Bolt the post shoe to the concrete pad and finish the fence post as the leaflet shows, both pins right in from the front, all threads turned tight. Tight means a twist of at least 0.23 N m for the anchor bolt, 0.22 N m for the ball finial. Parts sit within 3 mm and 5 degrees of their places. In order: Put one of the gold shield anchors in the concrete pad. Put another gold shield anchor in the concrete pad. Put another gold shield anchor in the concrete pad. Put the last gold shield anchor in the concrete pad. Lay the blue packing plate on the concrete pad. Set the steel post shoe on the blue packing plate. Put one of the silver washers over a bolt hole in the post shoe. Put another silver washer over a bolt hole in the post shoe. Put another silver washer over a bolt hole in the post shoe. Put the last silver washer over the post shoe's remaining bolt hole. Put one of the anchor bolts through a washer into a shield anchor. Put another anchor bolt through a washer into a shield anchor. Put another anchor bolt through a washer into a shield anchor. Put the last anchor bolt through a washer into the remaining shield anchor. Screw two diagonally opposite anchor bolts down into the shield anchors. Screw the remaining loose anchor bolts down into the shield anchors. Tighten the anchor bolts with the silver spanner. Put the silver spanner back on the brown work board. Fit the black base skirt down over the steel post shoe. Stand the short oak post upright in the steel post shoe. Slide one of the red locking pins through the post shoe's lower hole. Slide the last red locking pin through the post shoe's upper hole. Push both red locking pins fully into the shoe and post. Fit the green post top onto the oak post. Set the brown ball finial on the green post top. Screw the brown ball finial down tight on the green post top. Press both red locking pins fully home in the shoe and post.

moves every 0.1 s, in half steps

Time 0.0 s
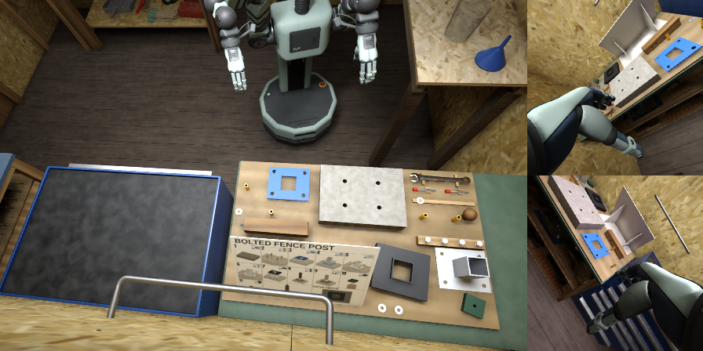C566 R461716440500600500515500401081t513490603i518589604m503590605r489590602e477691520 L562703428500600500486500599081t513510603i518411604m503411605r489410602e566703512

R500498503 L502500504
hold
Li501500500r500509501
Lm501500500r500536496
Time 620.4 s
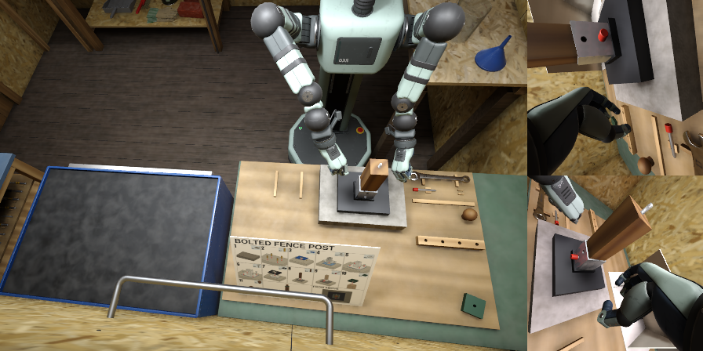C566 R537726351500600499555499416020t514517590i514562592m505536562r492534556e489646427 L602751350556577468556493582012t513478604i513443605m506463562r492466555e599647412

L536524495498466509500e495528475
L538530493498466509500
L539536494498466509500
L539540494498466509500
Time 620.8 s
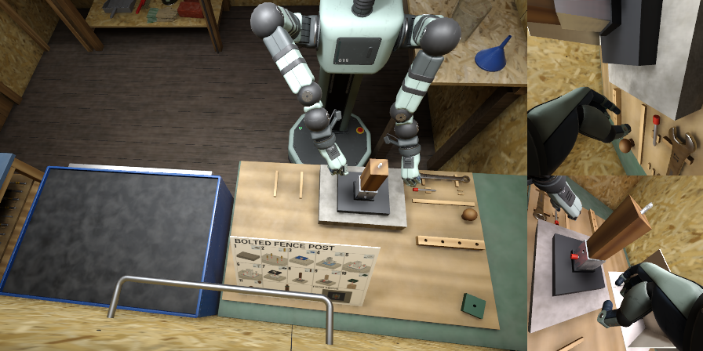C566 R536726351500600499555499416020t514517590i514562592m505536562r492534556e489646427 L610757349557580482533497594012t513478604i513443605m506463562r492466555e599653406

L539542494498466509500
L535540493498470509500
L521536497498480506500
L510530501499490502500
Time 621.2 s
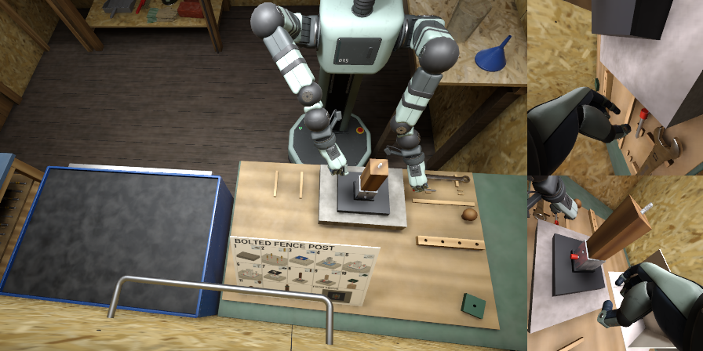C566 R536726351500600499555499416020t514517590i514562592m505536562r492534556e489646427 L617767347555584494512500599012t513478604i513443605m506463562r492466555e600662400

L503518503
L502504501500500500500
hold
hold
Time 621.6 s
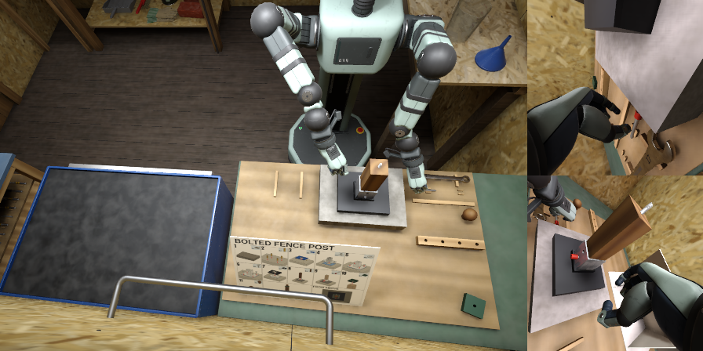C566 R536726351500600499555499416020t514517590i514562592m505536562r492534556e489646427 L618769347555584494511500599012t513478604i513443605m506463562r492466555e600664399

hold
L499512502
L499526502500498503500
L500530500
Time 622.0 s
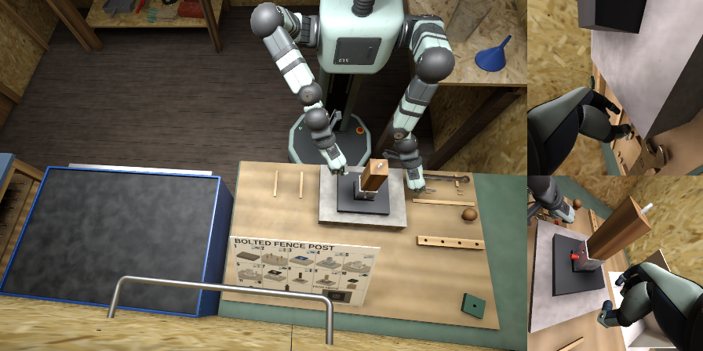C566 R536726351501600499555499416020t514517590i514562592m505536562r492534556e489646427 L618773347554584495510499600012t513478604i513443605m506463562r492466555e599666397

L502526501
L500524503
L500520503
L500510503
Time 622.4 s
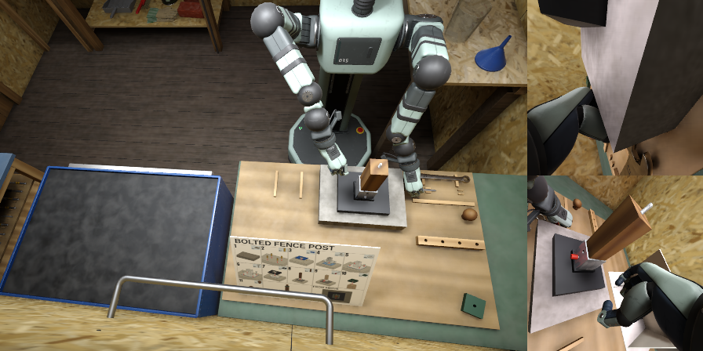C566 R536726351500600499555499416020t514517590i514562592m505536562r492534556e489646427 L618778347554584495510500600012t512478604i513443605m506463562r492466555e599671395

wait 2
Lt500498500
Lt500495500i500504500
hold
Lt500495500
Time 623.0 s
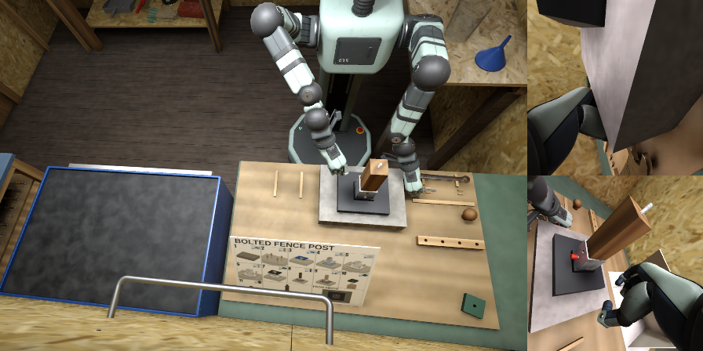C566 R536726351500600499555499416020t514517590i514562592m505536562r492534556e489646427 L617778347554584495510500600008t512475604i512444605m506463562r492466555e599671395

Lt501496500i501505500
Lt501495500
Lt501495500i501505500
Lt500501500i501506500
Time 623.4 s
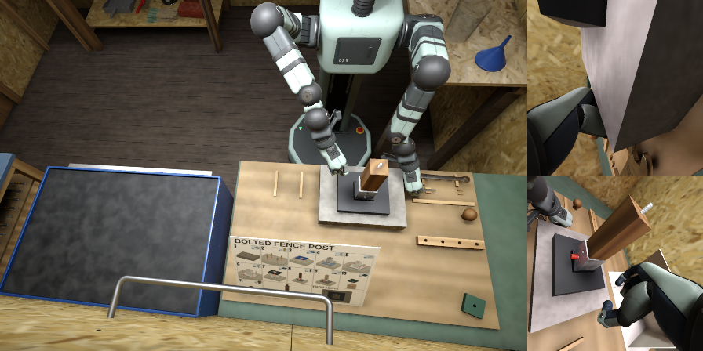C566 R536726351500600499555499416020t514517590i514562592m505536562r492534556e489646427 L617778347554584495510500600003t513471605i513447606m506463562r492466555e599671395

hold
L502502501t501491497i501509497m500500499r500500499
Lt502482494i503514494m500500497r500500497
Lt503477491i504519492
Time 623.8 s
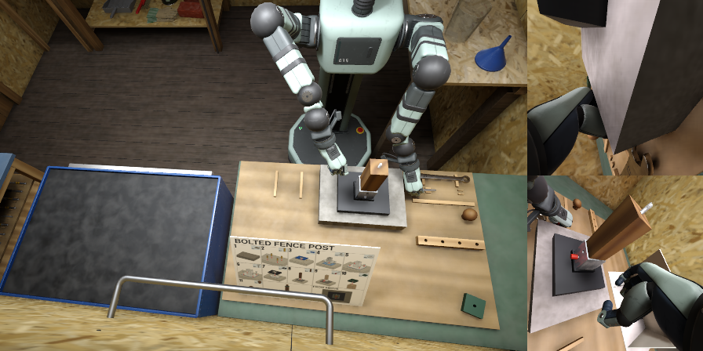C566 R536726351500600499555499416020t514517590i514562592m505536562r492534556e489646427 L617778347554584495510500600002t513472605i513450606m506463562r492466555e599671395

Lm500500497r500500498
Lt501478491i500518492m500500497r500500498
Lt501479492r500500498
Lt503478492m500500497r500500498
